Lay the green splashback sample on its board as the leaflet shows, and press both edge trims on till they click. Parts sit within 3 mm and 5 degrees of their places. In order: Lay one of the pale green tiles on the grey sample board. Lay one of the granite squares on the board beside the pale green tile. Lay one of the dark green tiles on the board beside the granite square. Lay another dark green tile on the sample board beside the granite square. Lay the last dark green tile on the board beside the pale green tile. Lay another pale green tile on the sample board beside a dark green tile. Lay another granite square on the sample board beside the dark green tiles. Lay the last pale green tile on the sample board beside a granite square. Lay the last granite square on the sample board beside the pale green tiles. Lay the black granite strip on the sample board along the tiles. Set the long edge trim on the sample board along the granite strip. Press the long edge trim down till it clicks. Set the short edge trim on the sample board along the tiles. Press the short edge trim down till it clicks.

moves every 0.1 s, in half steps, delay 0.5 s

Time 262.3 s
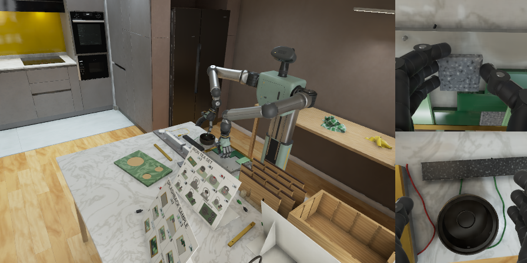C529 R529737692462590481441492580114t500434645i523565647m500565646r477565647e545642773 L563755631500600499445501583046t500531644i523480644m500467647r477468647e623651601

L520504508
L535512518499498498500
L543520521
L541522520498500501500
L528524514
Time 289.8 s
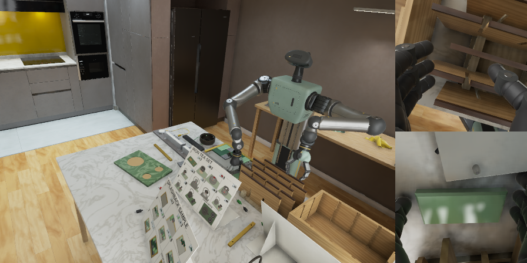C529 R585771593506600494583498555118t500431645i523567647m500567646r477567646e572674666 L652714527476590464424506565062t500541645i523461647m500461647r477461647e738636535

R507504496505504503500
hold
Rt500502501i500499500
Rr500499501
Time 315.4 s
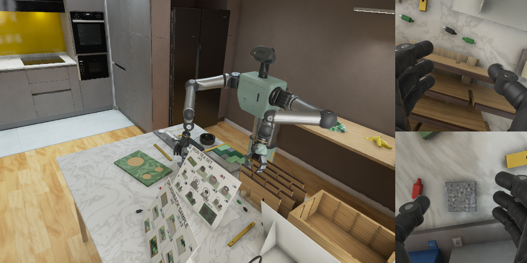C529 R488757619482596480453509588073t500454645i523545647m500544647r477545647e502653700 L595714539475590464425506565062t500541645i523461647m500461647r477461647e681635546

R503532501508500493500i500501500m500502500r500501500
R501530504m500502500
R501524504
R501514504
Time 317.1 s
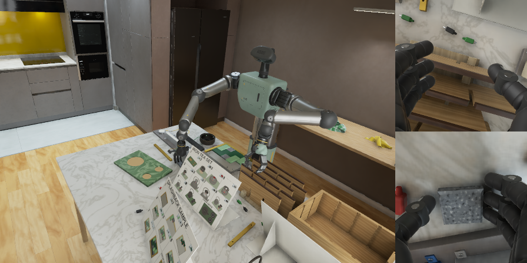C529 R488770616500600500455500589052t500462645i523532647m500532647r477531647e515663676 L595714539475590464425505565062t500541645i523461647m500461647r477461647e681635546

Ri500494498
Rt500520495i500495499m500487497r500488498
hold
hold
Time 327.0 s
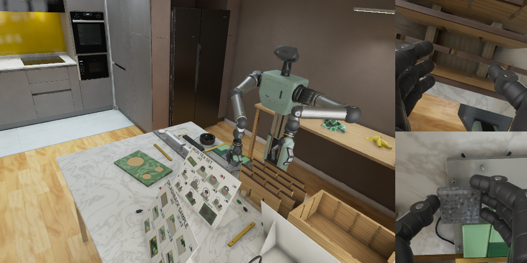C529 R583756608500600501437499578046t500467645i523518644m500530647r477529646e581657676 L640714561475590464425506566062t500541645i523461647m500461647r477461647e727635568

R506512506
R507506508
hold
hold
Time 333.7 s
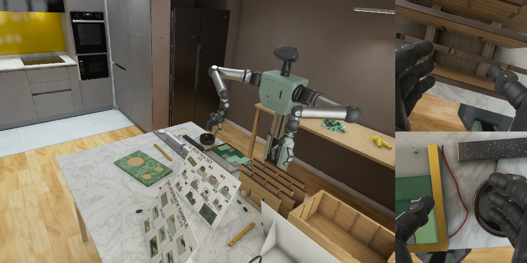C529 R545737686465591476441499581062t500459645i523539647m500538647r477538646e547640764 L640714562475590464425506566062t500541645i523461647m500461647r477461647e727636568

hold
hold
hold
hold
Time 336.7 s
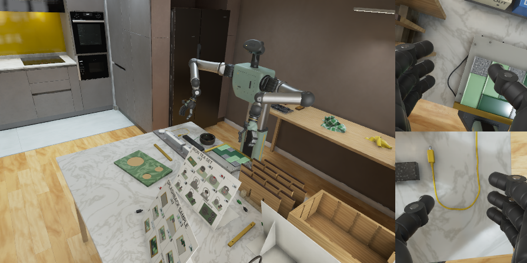C529 R487737748462590481441492580062t500459645i523539647m500538647r477538646e503641828 L594714611476590463424506564062t500541645i523461647m500461647r477461647e682636618

hold
hold
R499500504
hold
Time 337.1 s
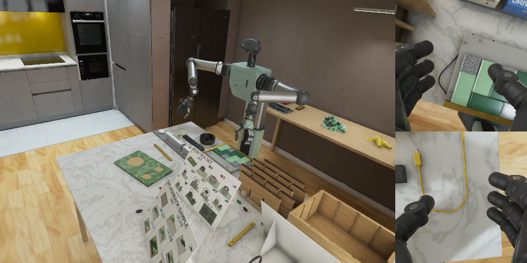C529 R484737752462590481441492580062t500459645i523539647m500538647r477538646e499641831 L591714614476590463424506564062t500541645i523461647m500461647r477461647e678636622

hold
L487500517504492505500t500501500i500499500m500499500r500499500
L468500536510486509500t500504500i500496500m500496500r500496500
L448500553515480512500
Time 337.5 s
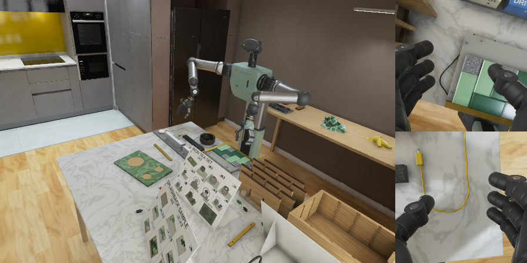C529 R484737751461590482441491580062t500459645i523539647m500538647r477538646e499641832 L591714614476590464424506565062t500541645i523461647m500461647r477461647e678636622

L439500563515474514500t500503500
L434502567516472516500
L434502569518472517500e418484494
L438502567518472517500e419486498
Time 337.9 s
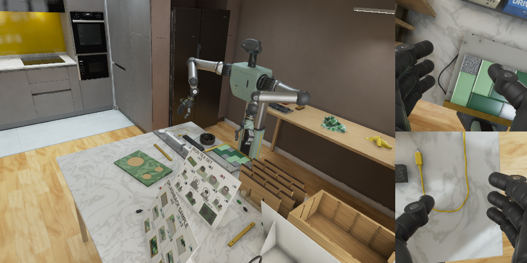C529 R484736751461590481441491580062t500459645i523539647m500538647r477538646e499641832 L590714615475590464422504563062t500541645i523461647m500461647r477461647e676635621

L436502568518470515500e412486502
L434506569519470513500
L431508570518470511500
L431510570517468507500e390480524
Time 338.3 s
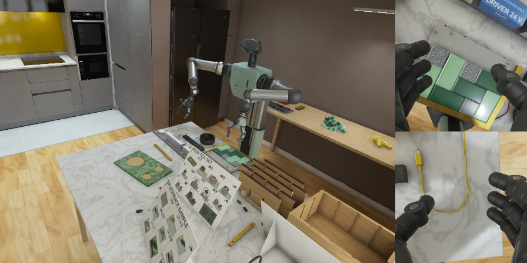C529 R484737752462590482441491580062t500459645i523539647m500538647r477538646e499641832 L577715628472591470413489547069t500544645i523458647m500457647r477458647e661632618

L429514570516466503500e384476533
L430514568516468499500e391492539
L433518569516468497500
L434520567515468493500e398502554
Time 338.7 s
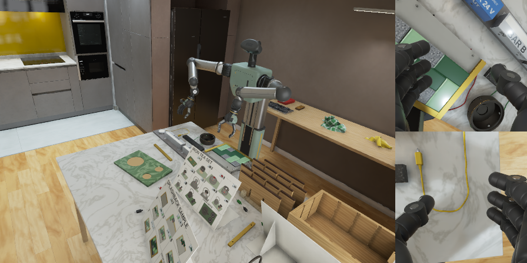C529 R484737752461590481441491580062t500459645i523539647m500538647r477538646e499641832 L562716643468592476407473524069t500544645i523458647m500457647r477457647e642629619

L436522566516468490500e403492562
L436522562515468489500
L440522560515470489500
L440524560514470487500e424516570
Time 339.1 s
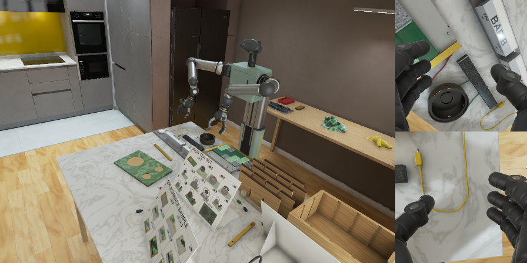C529 R484737752462590481441491580062t500459645i523539647m500538647r477538646e499641832 L546719659471594481405470497069t500544645i523458647m500457647r477457647e617626626

L441524558514470487500e429508577
L445522555513472489500
L451520548513476489500
L463514536510482492500
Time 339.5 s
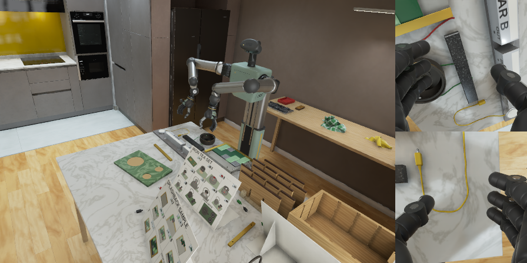C529 R484737752461590481441491580062t500459645i523539647m500538647r477538646e499641832 L532725673483597486407479470069t500544645i523458647m500457647r477457647e596627639

L479510524507488496500
L493504511504494499500
L501500502
hold
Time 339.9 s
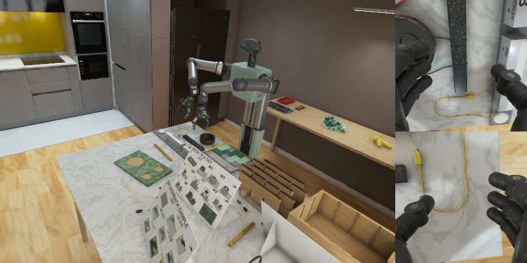C529 R484737752462590481441491580062t500459645i523539647m500538647r477538646e499641832 L518730687495600494415493448069t500544645i523458647m500457647r477457647e581631655

hold
hold
hold
L504498499
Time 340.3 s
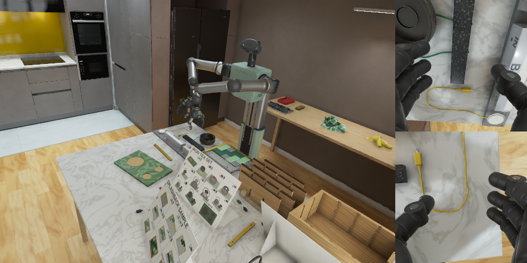C529 R484737752462590481441492580062t500459645i523539647m500538647r477538646e499641831 L512733693501600500420500440069t500544645i523458647m500457647r477457647e575635662

L506498498
hold
hold
L504498499
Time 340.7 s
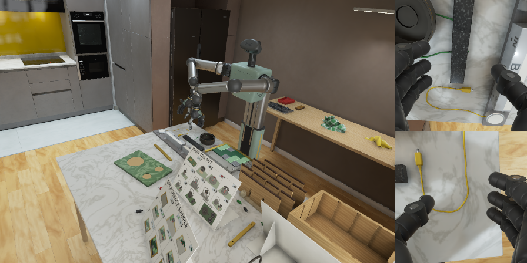C529 R484737752462590481441491580062t500459645i523539647m500538647r477538646e499641832 L512733693500600500420500440069t500544645i523458647m500457647r477457647e575635662

hold
L496500508t500499500i500501500m500501500r500501500
L482504523
L468512536500502500500
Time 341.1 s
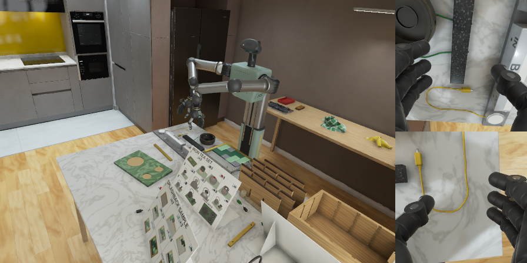C529 R484737752462590481441492580062t500459645i523539647m500538647r477538646e499641832 L513733693500600500420500440069t500544645i523458647m500457647r477457647e575635662

L460524543
L468534536500502500500
L486542520
L499546504500500500500
L506546498
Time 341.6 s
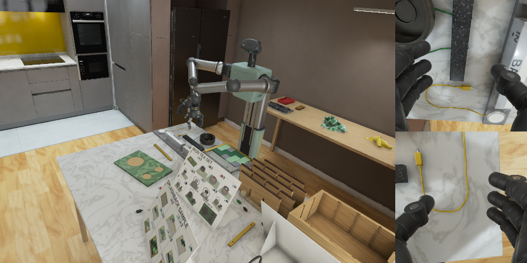C529 R484737752462590481441491580062t500459645i523539647m500538647r477538646e499641832 L510734696500600500420500440068t500544645i523458647m500458647r477458647e574636665

L506544498
L504544499
L503542501
L503534501
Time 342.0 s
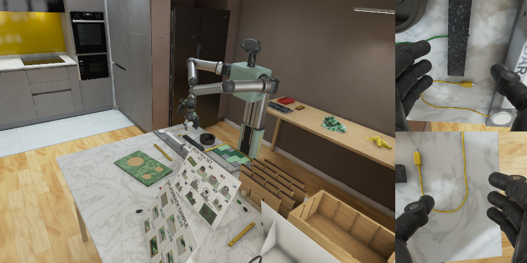C529 R484737752462590481441492580062t500459645i523539647m500538647r477538646e499641831 L503742702501600500419501441068t500544645i523458647m500458647r477458647e568642677

L504522501
hold
hold
hold
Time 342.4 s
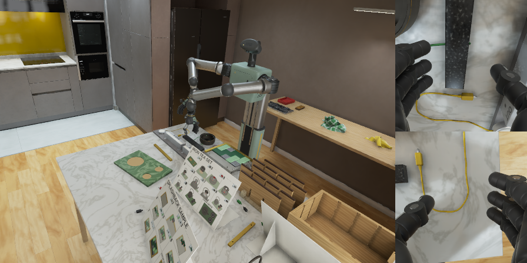C529 R484737752462590481441491580062t500459645i523539647m500538647r477538646e499641831 L504753702501600500419501441068t500544645i523458647m500458647r477458647e568649680

hold
hold
L504498499
L504502499
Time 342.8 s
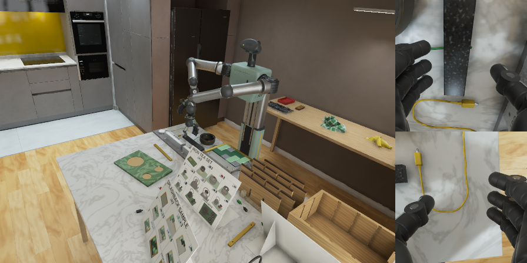C529 R484737752462590481441492580062t500459645i523539647m500538647r477538646e499641831 L503757702501600500419501441068t500544645i523458647m500458647r477458647e568653681

L504508499
L504510501
L504508501
L504508501
L504508501
L504508501
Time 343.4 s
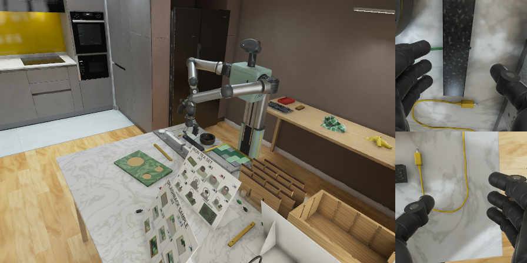C529 R484737752462590481441492580062t500459645i523539647m500538647r477538646e499641831 L503758702501600500419501441068t500544645i523458647m500458647r477458647e568653681

L504508499
L504508499
L504508499
L504510501
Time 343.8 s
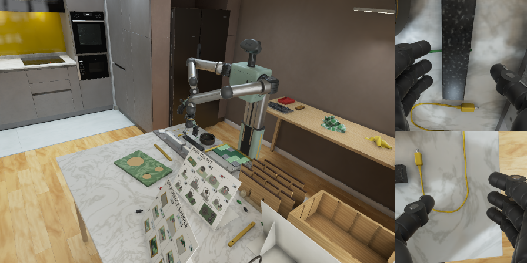C529 R484737752462590481441492580062t500459645i523539647m500538647r477538646e499641831 L503760702501600500419501441068t500544645i523458647m500458647r477458647e567655682

L506510500
L506508500
L504508499
L504508499
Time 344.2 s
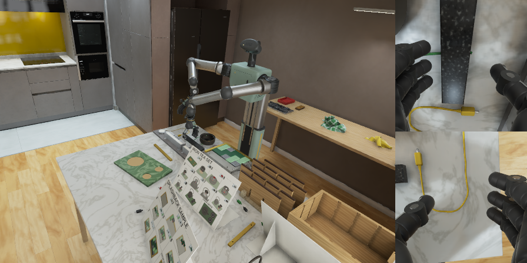C529 R484737752462590481441492580062t500459645i523539647m500538647r477538646e499641831 L503762702501600500419501441068t500544645i523458647m500458647r477458647e567657683

L504508501
L504508501
L504508501
hold
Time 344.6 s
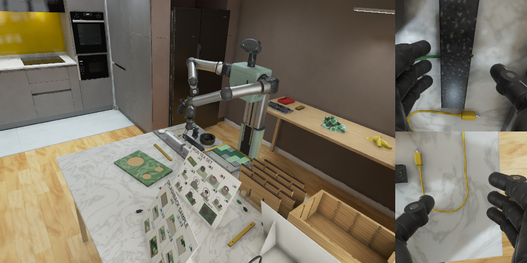C529 R484737752462590481441492580062t500459645i523539647m500538647r477538646e499641831 L503765702501600500419501441068t500544645i523458647m500458647r477458647e568658684

hold
hold
hold
hold
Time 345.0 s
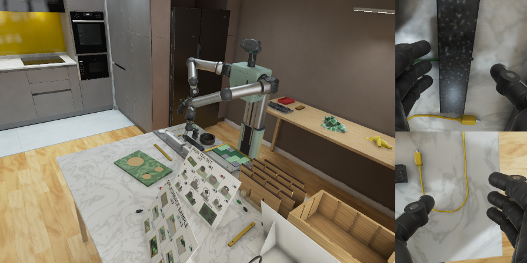C529 R484737752462590481441492580062t500459645i523539647m500538647r477538646e499641831 L503767702501600500419501441068t500544645i523458647m500458647r477458647e568660686

L506498498
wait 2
L504496501
hold
L504498501
L504506501503502501500
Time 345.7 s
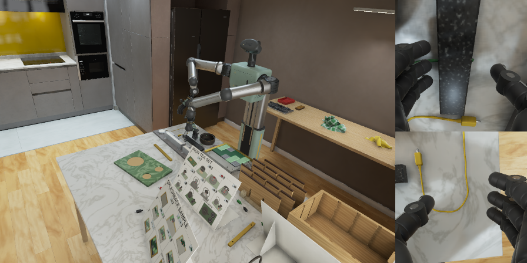C529 R484737752462590481441492580062t500459645i523539647m500538647r477538646e499641831 L503767702501600500419501441068t500544645i523458647m500458647r477458647e568661686

L505512503
L506508500
hold
hold
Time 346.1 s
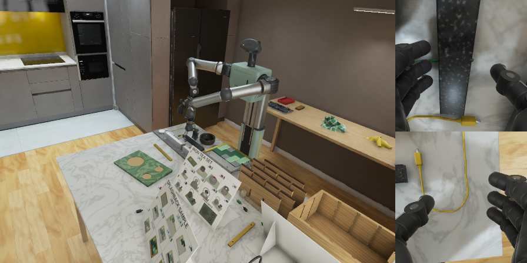C529 R484737752462590481441492580062t500459645i523539647m500538647r477538646e499641831 L503767702501600500419501441068t500544645i523458647m500458647r477458647e568660686

hold
Lt500497500i500503500m500504500r500503500
Lt500493500i500507500m500507500r500507500
Lt500490500i500510500m500510500r500510500
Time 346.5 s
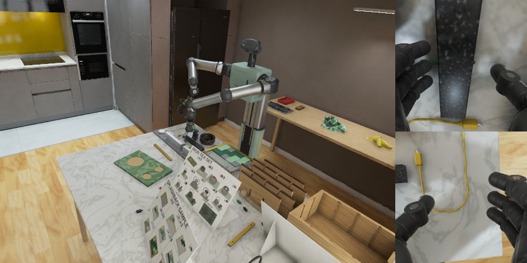C529 R484737752462590481441492580062t500459645i523539647m500538647r477538646e499641831 L503769703501600502419501442068t500544645i523458647m500458647r477458647e568662686

Lt500488500i500511500m500511500r500511500
Lt500488500i500512500m500511500r500511500
L504498499t500488500i500499500m500499500r500500499
Lt500488500i500497500
Lt500495498i500504499m500504499r500504499
Lt500485494i500514497m500514497r500514498
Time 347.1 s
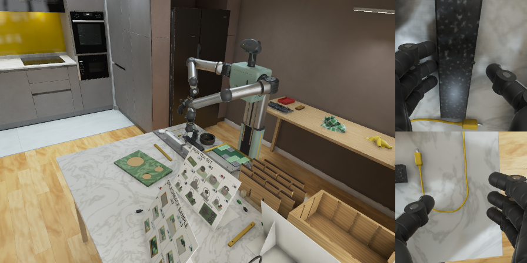C529 R484737752462590481441492580062t500459645i523539647m500538647r477538646e499641831 L504769703501600502419501442053t500537645i523466647m500466647r477466647e568662686

Lt500476488i500520495m500520496r500520496
Lt500472487i500519495m500518496
Lt500471487r500517496
hold
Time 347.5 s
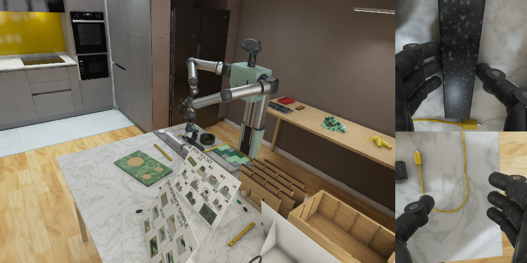C529 R484737752462590481441492580062t500459645i523539647m500538647r477538646e499641831 L503769702501600501419501442040t500526645i523468647m500468647r477469646e568662686

hold
hold
hold
hold
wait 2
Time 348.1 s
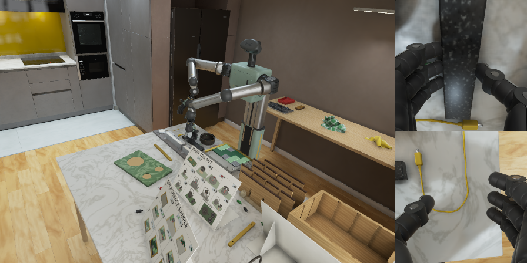C529 R484737752462590481441492580062t500459645i523539647m500538647r477538646e499641831 L504769703501600502419502442033t500524644i523472646m500473646r477474646e568662686

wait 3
L506470498
L507444496
L509424495
L515412493
L524410483499500503500
L537420473496500506500
L559444455494500508500
L576462436494500513500
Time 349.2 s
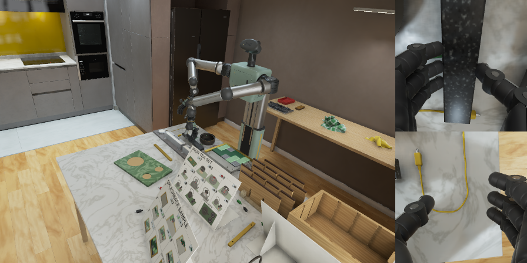C529 R484737752462590481441492580062t500459645i523539647m500538647r477538646e499641831 L504762702500600502419501442033t500524644i523473647m500473647r477474646e568658682

L584478429492500515500
L586484431492500515500
L585488433492498515500
L583492434494500513500e581484428
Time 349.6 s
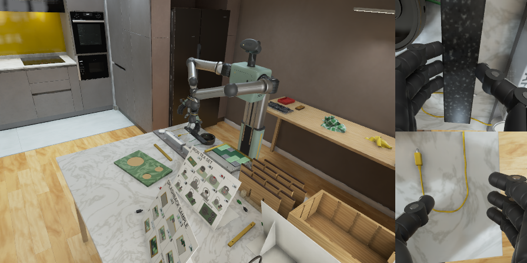C529 R484737752462590481441492580062t500459645i523539647m500538647r477538646e499641832 L509745698496600500419497442033t500524644i523473647m500473647r477474646e572645668

L579496433494500508500
L576498432497500505500
L572504433500500500500
L569512435502502493500
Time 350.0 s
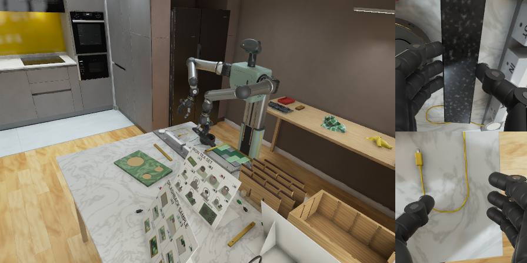C529 R484737751462590481441491580062t500459645i523539647m500538647r477538646e499641832 L527741682484599495420484442033t500524644i523472647m500473647r477474646e588640645

L562520439504502486500
L555526443506502479500e535504484
L549528445507502477500t500472487m500517494r500517494e518502492
L544528449507502477500e509504495
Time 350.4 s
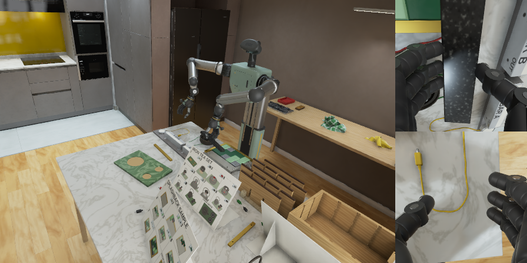C529 R484737752462590481441492580062t500459645i523539647m500538647r477538646e499641832 L543741667477597492422477442033t500524644i523472647m500473647r477474646e607638629

L537524460506502481500e500506500
L526514472504500486500
L516504486
hold
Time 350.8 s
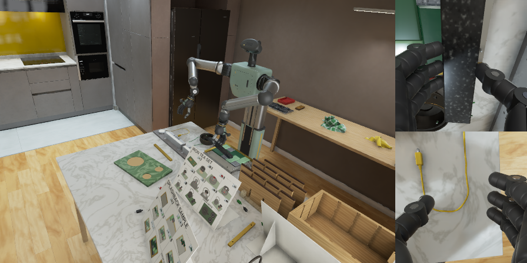C529 R484736752461590481441491580062t500459645i523539647m500538647r477538646e499641832 L556747653488599497419488443033t500524644i523472647m500473647r477474646e620639623

hold
hold
hold
hold
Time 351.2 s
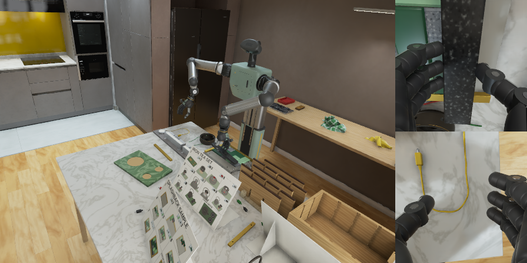C529 R484737751462590481441491580062t500459645i523539647m500538647r477538646e499641832 L562752645500600501418501443033t500524644i523473647m500474646r477474646e622641622

L500496500
L501496502
L501496502
hold
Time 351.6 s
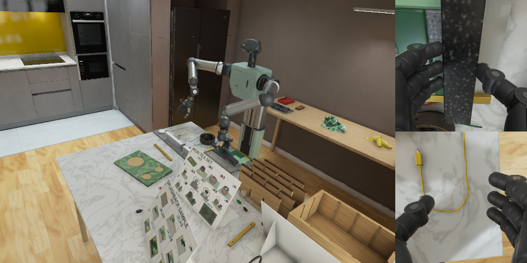C529 R484737752462590481441491580062t500459645i523539647m500538647r477538646e499641832 L563752645500600501418501443033t500524644i523473647m500474646r477474646e622641622

hold
hold
L495498491499500492500
L486502484501500483500
L480504479501500478500
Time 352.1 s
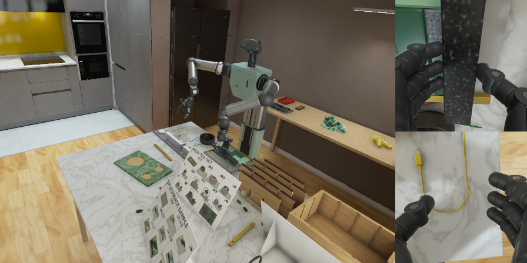C529 R484737752462590481441491580062t500459645i523539647m500538647r477538646e499641832 L562753645500600501418501443033t500524644i523473647m500474646r477474646e621641622

L480506479501500478500
L487514486501500483500
L494522496499500490500
L502522499
L504518501
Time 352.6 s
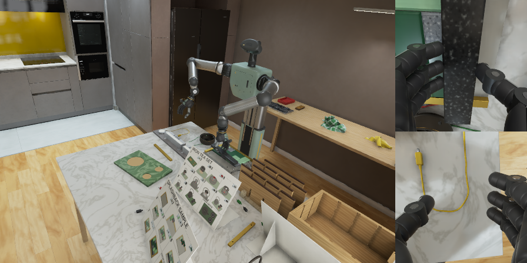C529 R484736752461590481441491580062t500459645i523539647m500538647r477538646e499641832 L561753643506600502418506443033t500524644i523473647m500474646r477474646e616641624

L504512505
L503506508
L502502506
hold
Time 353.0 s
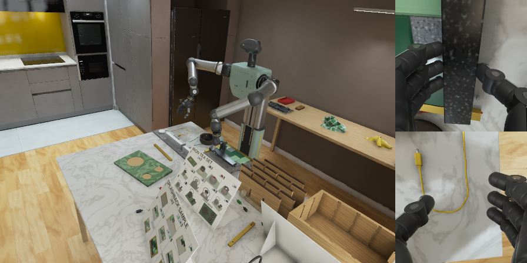C529 R484737752462590481441492580062t500459645i523539647m500538647r477538646e499641832 L557758640519598503420517443033t500525644i523473647m500474646r477474646e605645630

hold
hold
hold
hold
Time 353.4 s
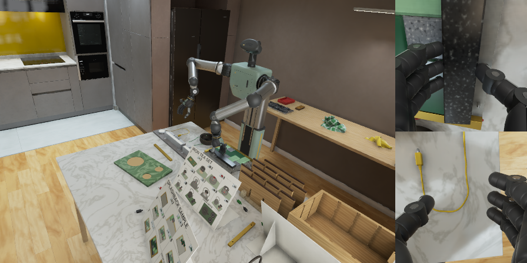C529 R484737752461590481441491580062t500459645i523539647m500538647r477538646e499641832 L558762641519598503419517443033t500525644i523473647m500474646r477474646e604647631

L504494501
hold
hold
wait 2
L499496503
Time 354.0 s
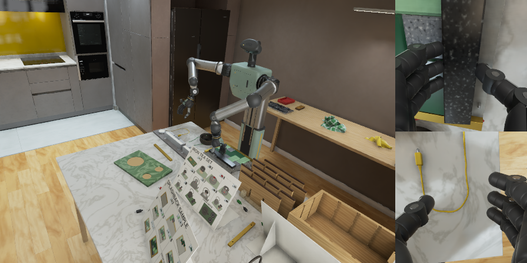C529 R484737752462590481441491580062t500459645i523539647m500538647r477538646e499641832 L558762641519598503419517443033t500525644i523473647m500474646r477474646e604648631

L497496505t500472488
L498494507
L498494507
L498494507
L498496507
L498496507
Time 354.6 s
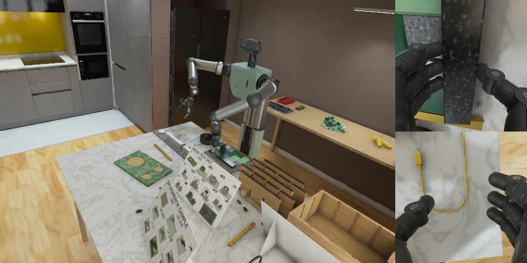C529 R484737752462590481441491580062t500459645i523539647m500538647r477538646e499641832 L557762641519598503419517443033t500525644i523473647m500474646r477474646e604648631

L498496507
L497494509
L495494510
L501494502
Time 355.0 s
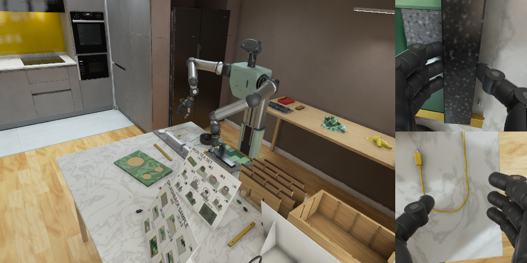C529 R484737752462590481441491580062t500459645i523539647m500538647r477538646e499641832 L557762642519598503420517443033t500525644i523473647m500474646r477474646e604648631

hold
hold
hold
L501496502
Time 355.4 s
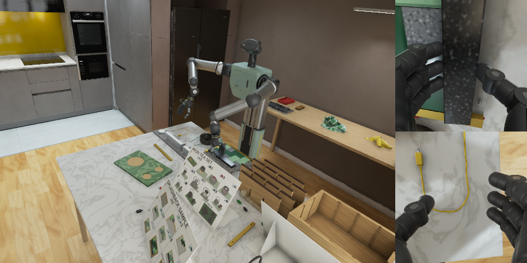C529 R484737751462590481441491580062t500459645i523539647m500538647r477538646e499641832 L556762643519598503420517443033t500525644i523473647m500474646r477474646e603648632

hold
L501498502500500500500t500481494i500512497m500512497r500511498
Lt500496499i500503500m500503500r500503500
Lt500501500i500499500m500499500r500499500
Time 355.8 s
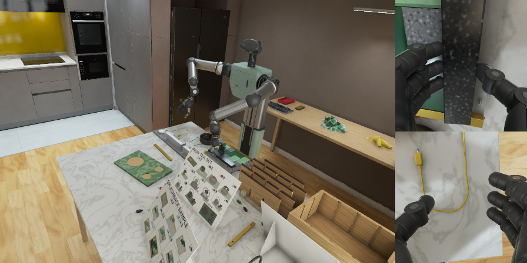C529 R484737752462590481441491580062t500459645i523539647m500538647r477538646e499641832 L556762643519598503420517443033t500525644i523473647m500474646r477474646e603648632

hold
Li500498500m500499500r500499500
Lt500501500i500498500m500498500r500498500
L504500501t500504500i500496500m500496500r500496500
Lt500509500i500493500m500493500r500493500
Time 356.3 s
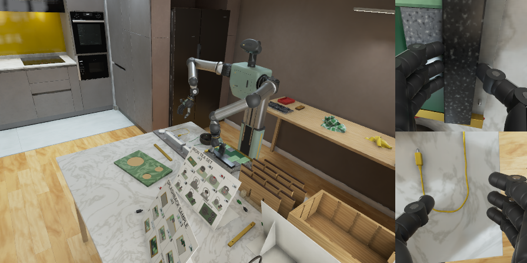C529 R484737752462590481441491580062t500459645i523539647m500538647r477538646e499641832 L556762642519598503420517443035t500526645i523472647m500473647r477474646e603648632

Li500495500m500495500
Li500498500
hold
Lr500499501
